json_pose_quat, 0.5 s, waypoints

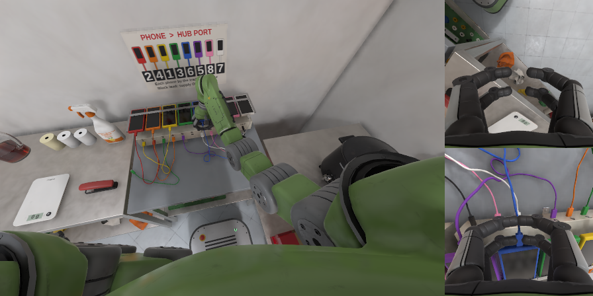R 619 -16 122, 0 17 -98, 0 98 17, 0, tips 18 -6 130, 18 4 130, -18 12 129, -18 -10 128. L 173 555 104, 0 0 -100, -71 71 0, 21, tips 18 18 131, 18 -18 130, -18 -19 130, -18 19 131. Base. Camera 95 -13 738, 52 -11 -85, -20 -98 0
{"right": {"position": [0.619, -0.016, 0.122], "rotation": [0.000, 0.000, -0.996, -0.087], "gripper": 0.000, "thumb": [0.018, -0.006, 0.130], "index": [0.018, 0.004, 0.130], "middle": [-0.018, 0.012, 0.129], "ring": [-0.018, -0.010, 0.128]}, "left": {"position": [0.173, 0.555, 0.104], "rotation": [0.002, -0.384, 0.923, 0.000], "gripper": 0.021, "thumb": [0.018, 0.018, 0.131], "index": [0.018, -0.018, 0.130], "middle": [-0.018, -0.019, 0.130], "ring": [-0.018, 0.019, 0.131]}, "base": [0.000, 0.000, 0.000]}

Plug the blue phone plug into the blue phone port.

{"right": {"position": [0.618, -0.017, 0.125], "rotation": [-0.002, 0.002, -0.996, -0.086], "gripper": 0.006, "thumb": [0.018, -0.016, 0.131], "index": [0.018, 0.015, 0.131], "middle": [-0.018, 0.016, 0.130], "ring": [-0.018, -0.016, 0.130]}, "left": {"position": [0.176, 0.555, 0.103], "rotation": [0.001, -0.384, 0.923, 0.001], "gripper": 0.020, "thumb": [0.018, 0.018, 0.130]}}
